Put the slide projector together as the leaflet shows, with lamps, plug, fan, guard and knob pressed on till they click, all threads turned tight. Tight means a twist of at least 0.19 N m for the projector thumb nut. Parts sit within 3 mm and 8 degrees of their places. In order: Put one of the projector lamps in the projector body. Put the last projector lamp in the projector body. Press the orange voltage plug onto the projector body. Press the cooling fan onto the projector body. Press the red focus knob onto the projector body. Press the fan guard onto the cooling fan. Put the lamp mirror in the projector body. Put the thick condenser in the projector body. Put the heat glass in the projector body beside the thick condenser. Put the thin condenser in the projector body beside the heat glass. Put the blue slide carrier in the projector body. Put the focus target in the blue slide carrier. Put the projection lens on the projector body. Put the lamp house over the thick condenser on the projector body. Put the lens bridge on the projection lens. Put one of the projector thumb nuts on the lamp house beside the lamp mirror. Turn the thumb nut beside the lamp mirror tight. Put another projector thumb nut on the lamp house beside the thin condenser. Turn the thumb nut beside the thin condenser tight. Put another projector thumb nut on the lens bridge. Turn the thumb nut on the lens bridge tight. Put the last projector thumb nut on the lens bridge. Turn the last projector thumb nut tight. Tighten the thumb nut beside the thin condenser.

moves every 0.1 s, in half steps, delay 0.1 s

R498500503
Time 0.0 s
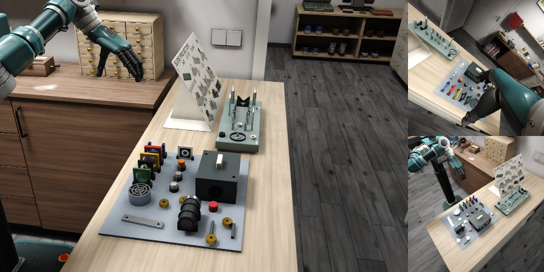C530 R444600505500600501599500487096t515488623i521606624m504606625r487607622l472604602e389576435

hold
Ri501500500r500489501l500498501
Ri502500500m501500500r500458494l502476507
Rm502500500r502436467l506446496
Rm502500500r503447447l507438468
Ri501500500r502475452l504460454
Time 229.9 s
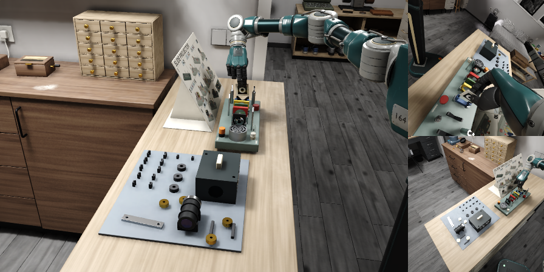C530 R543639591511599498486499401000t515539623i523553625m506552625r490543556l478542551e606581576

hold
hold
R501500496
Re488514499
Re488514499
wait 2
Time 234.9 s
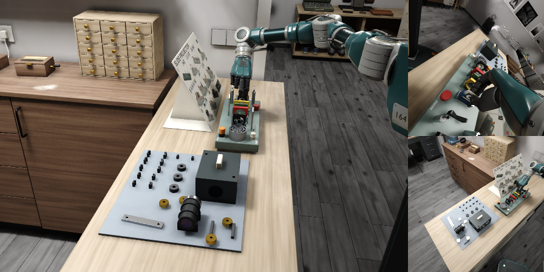C530 R544650591496600493488493401008t514534624i524558625m505558625r490542556l478541552e611584577

Rm501502500r500499504l500499503
Ri500501500m501501500r500499507l501498505
hold
R502496497r500499505l501499503
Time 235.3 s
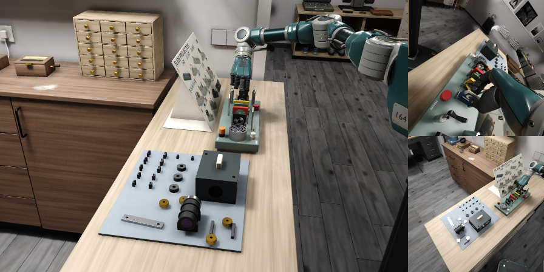C530 R544650591496600493488493401014t515532624i524561625m506561625r490541562l478539557e611584577

Rr500500502l500500502
hold
R501498496
hold
hold
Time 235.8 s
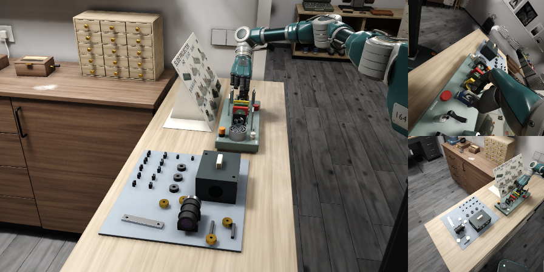C530 R544650591496600493488493401014t515532624i524561625m506561625r490541566l478539560e611584577

hold
R501476496500502500500t500493500i500507500m500507500
R497456488500504500500t500488500i500512500m500512500
R486448462500510500500t500483500i500517500m500517500
R473452437501518498500t500484500i500516500m500516500
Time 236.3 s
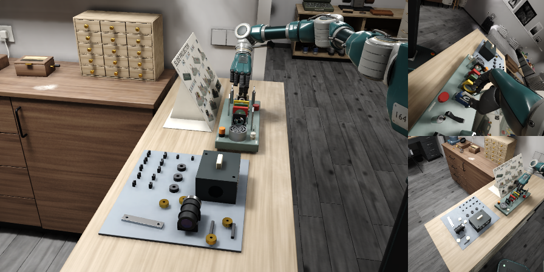C530 R543643588496600494485493401035t515522624i524572625m506572625r490541566l478539560e614583577

R462468415501526498500
R454486402501532498500
R452496395500534497500
R450500394500534497500
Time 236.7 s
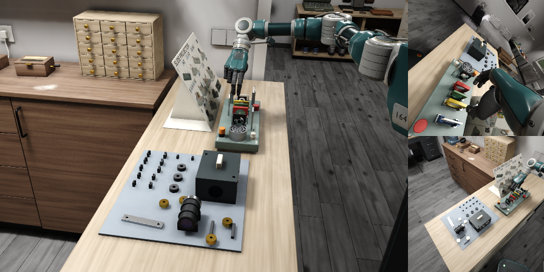C530 R533639569497600496464495407056t515511624i524582625m506583625r490541566l478539560e619582577

R452500395501534498500
R452500395501534498500
R456500393500534500500
R457502392500534500500
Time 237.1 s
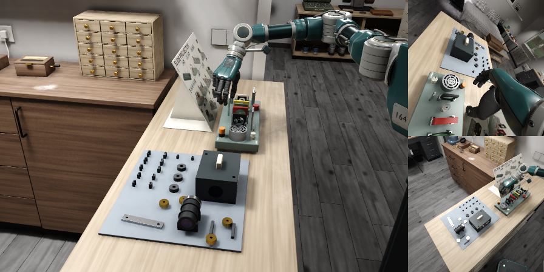C530 R524639550498600498444497417056t515511624i524582625m506583625r490541566l478539560e616580577

R460502391501534498500e460498497
R460502391501532498500
R463502391500532500500
R467504389498534499500
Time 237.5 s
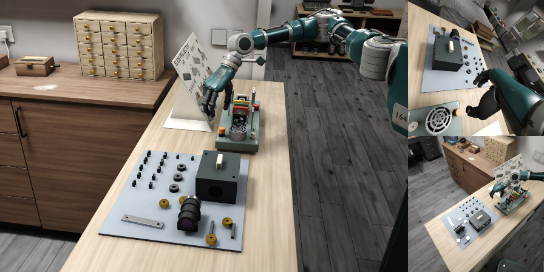C530 R515640527499600500426499433056t515511624i524582625m506583625r490541566l478539560e605579576

R469504389498534499500
R472504388500534500500
R475506388500534500500
R478506387500534500500
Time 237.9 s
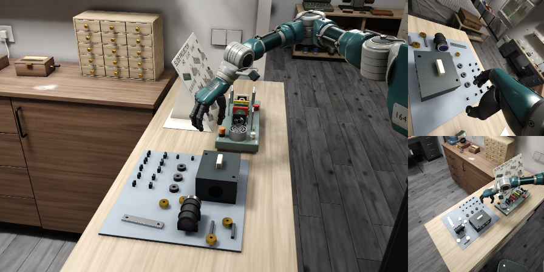C530 R507642501500600500410500456056t515511624i524582625m506583625r490541566l478539560e587582570

R482506388500534500500
R485506388500534500500
R488508387500534500500e400516421
R488508387500534500500e404516411
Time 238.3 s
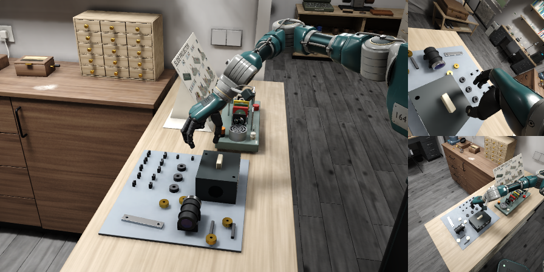C530 R504643480500600500403500477056t515511624i524582625m506583625r490541566l478539560e565587556

R487506389500534500500e411522402
R488510390500534500500e418524390
R487512395502532501500e429518388
R492518406502528501500
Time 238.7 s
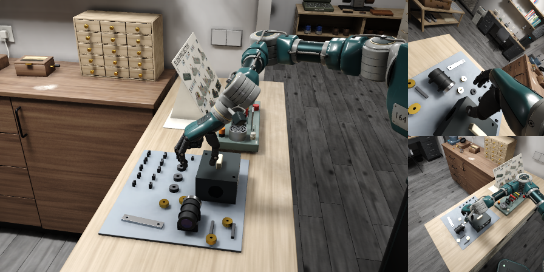C530 R500645456500600500400500502056t515511624i524582625m506583625r490541566l478539560e547591533

R495530434499518502500
R500540464499510502500
R501536488
R502522497
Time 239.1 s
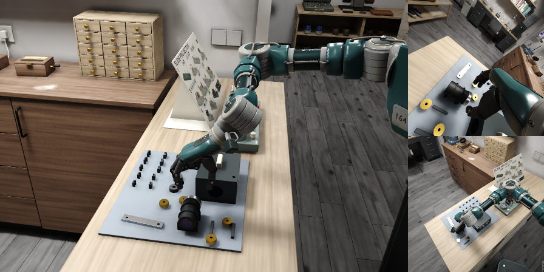C530 R499652444500600500401500514056t515511624i524582625m506583625r490541566l478539560e543596521

R501512498500500500500
hold
hold
hold
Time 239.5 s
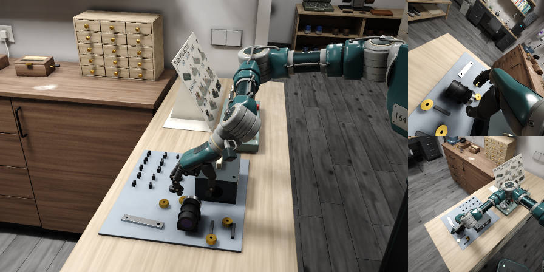C530 R498655444500600500401500514056t515511624i524582625m506583625r490541566l478539560e543596521

hold
R503500500
hold
R504500501
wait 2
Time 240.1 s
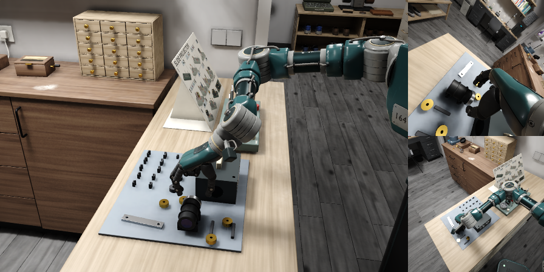C530 R499655444500600500401500514056t515511624i524582625m506583625r490541566l478539560e543597521

hold
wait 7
R497514498500502500500
R490532497
R492546497500502500500
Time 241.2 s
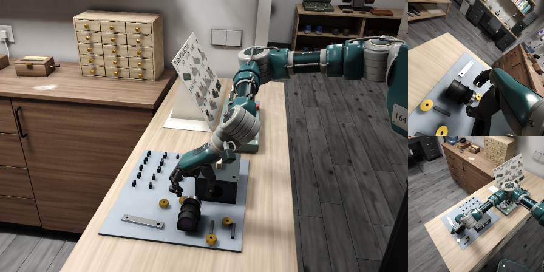C530 R497658444500600500401500515056t515511624i524582625m506583625r490541566l478539560e543598520

R500546497e500514490
R504534498
R503520500
R503512500
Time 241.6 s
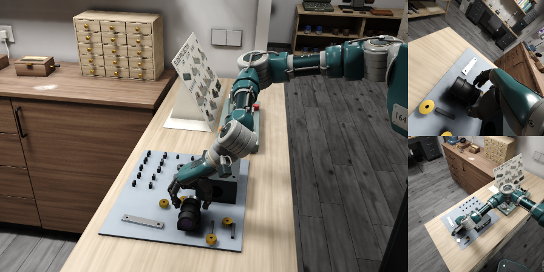C530 R497666444500600500401500516056t515511624i524582625m506583625r490541566l478539560e543601519

hold
hold
Rt500504500i500497500m500497500
Rt500506500i500495500m500495500
hold
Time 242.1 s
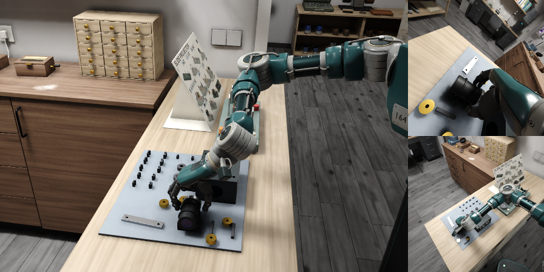C530 R497667444500600500401500516052t515514624i524580625m506580625r490541566l478539560e543601519

Rt500504500i500500501m500495500
Rt500504500i500501500m500501500
Rm500501500
Rt500503501
Rt500503500
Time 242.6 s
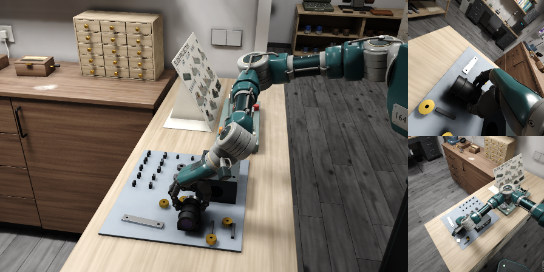C530 R497667444500600500401500516045t515520624i524580625m506580625r490541566l478539560e543601519

Rt500503500
Rt501510498i500494500m500494499r500500499l501500499
Rt502523494i499487499m500488497r500500497l501500497
Rt503533489i498482497m499482495
Rm499484495r500500497
Rt503533489i499483497m499482495r500500497l501500498
Ri501487498l501500498
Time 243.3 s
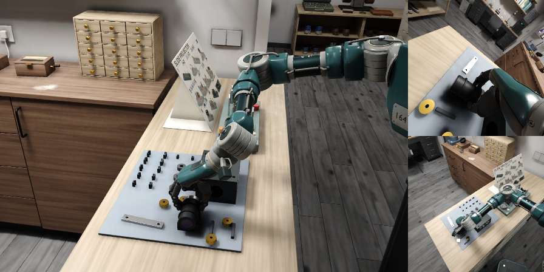C530 R497667444500600500401500516039t516522624i522575625m506578625r490540562l479539556e543601519

R501500498t502532489r500500497l500500498
Rr500500497l500500498
R501498498
R501484498r499501497l500501498
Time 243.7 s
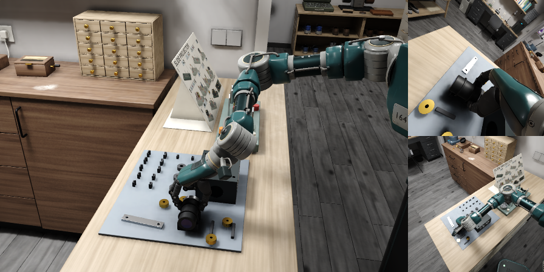C530 R497667444500600500401500516039t516522624i522575625m507578625r491540559l479539554e543601519

R501466498
R503442500
R506424505t500525493i501491499m499485496r500501499l500501498
R509416527
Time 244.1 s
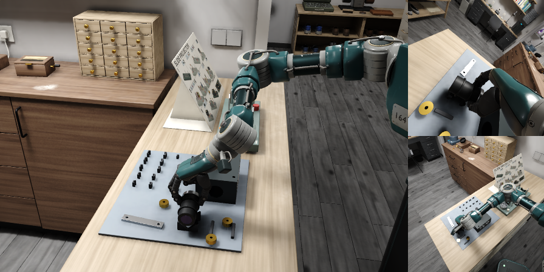C530 R497658444500600500401500516039t516522624i523575625m507578625r490541557l478540552e543597521

R513418553t500529491i500489498m499483495r500501499e516458555
R515440582t501532489i500488498m499481495r500502499l500501500e532466580
R518466602l500501500e546478591
R519482610e558484595
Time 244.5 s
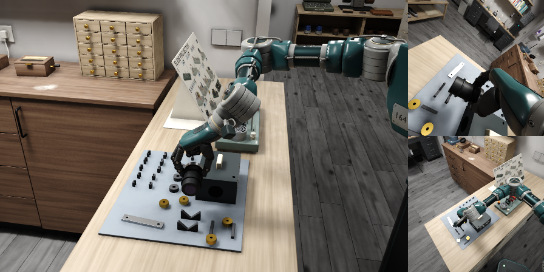C530 R499644458499600500401499516039t514522624i523575625m507578625r490543556l478542551e550590537

R519484607t503532489m498481494e565480593
R519484607
R520484609
R522484610
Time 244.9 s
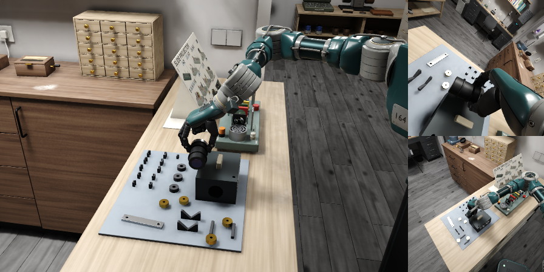C530 R503640485500600500401500516039t514522624i523575625m507579625r490543556l478542551e565586556

R523484608
R523484608
R524486607
R526486608
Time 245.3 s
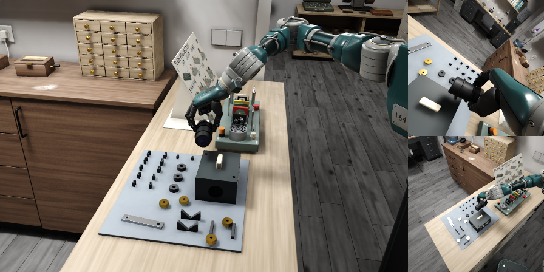C530 R508637508500600500401500515039t514522624i523575625m507579625r490543556l478542551e585583569

R529486607
R530486609
R531488607
R533488608e595486517
